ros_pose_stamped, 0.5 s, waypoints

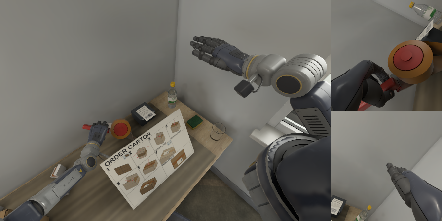R 443 -289 542, 55 14 -82, 79 21 57, 28, tips 55 104 74, 26 140 101, 4 153 102, -17 145 98, -40 123 85. L 637 142 135, 71 3 -70, -60 53 -59, 15, tips 16 -30 125, 21 -61 125, 8 -60 122, -13 -60 119, -26 -59 109. Base. Head -20 50. Camera 106 -27 829, 60 -22 -77, -34 -94 0
right_pose: {position: {x: 0.4434, y: -0.2890, z: 0.5420}, orientation: {x: 0.581, y: 0.758, z: 0.236, w: 0.183}}
right_gripper: {position: 0.0277}
right_thumb: {thumb_x: 0.0550, thumb_y: 0.1040, thumb_z: 0.0742}
right_index: {index_x: 0.0261, index_y: 0.1403, index_z: 0.1009}
right_middle: {middle_x: 0.0041, middle_y: 0.1530, middle_z: 0.1020}
right_ring: {ring_x: -0.0175, ring_y: 0.1449, ring_z: 0.0976}
right_little: {little_x: -0.0397, little_y: 0.1226, little_z: 0.0853}
left_pose: {position: {x: 0.6368, y: 0.1421, z: 0.1351}, orientation: {x: -0.450, y: 0.804, z: -0.176, w: 0.346}}
left_gripper: {position: 0.0155}
left_thumb: {thumb_x: 0.0157, thumb_y: -0.0302, thumb_z: 0.1245}
left_index: {index_x: 0.0211, index_y: -0.0611, index_z: 0.1250}
left_middle: {middle_x: 0.0077, middle_y: -0.0603, middle_z: 0.1222}
left_ring: {ring_x: -0.0127, ring_y: -0.0601, ring_z: 0.1193}
left_little: {little_x: -0.0262, little_y: -0.0593, little_z: 0.1091}
base: {forward: 0.0000, left: 0.0000, turn_left: 0.000}
head: {pan: -0.350, tilt: 0.872}

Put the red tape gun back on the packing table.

right_pose: {position: {x: 0.4432, y: -0.2892, z: 0.5420}, orientation: {x: 0.581, y: 0.758, z: 0.235, w: 0.183}}
right_gripper: {position: 0.0273}
right_index: {index_x: 0.0270, index_y: 0.1432, index_z: 0.0971}
right_middle: {middle_x: 0.0037, middle_y: 0.1525, middle_z: 0.1028}
right_ring: {ring_x: -0.0174, ring_y: 0.1450, ring_z: 0.0975}
right_little: {little_x: -0.0397, little_y: 0.1223, little_z: 0.0855}
left_pose: {position: {x: 0.6221, y: 0.1660, z: 0.1076}, orientation: {x: -0.557, y: 0.778, z: -0.138, w: 0.256}}
left_gripper: {position: 0.0005}
left_thumb: {thumb_x: 0.0156, thumb_y: -0.0733, thumb_z: 0.1015}
left_index: {index_x: 0.0204, index_y: -0.0452, index_z: 0.1191}
left_middle: {middle_x: 0.0049, middle_y: -0.0453, middle_z: 0.1152}
left_ring: {ring_x: -0.0129, ring_y: -0.0557, ring_z: 0.1170}
left_little: {little_x: -0.0262, little_y: -0.0579, little_z: 0.1088}
head: {pan: -0.352, tilt: 0.872}
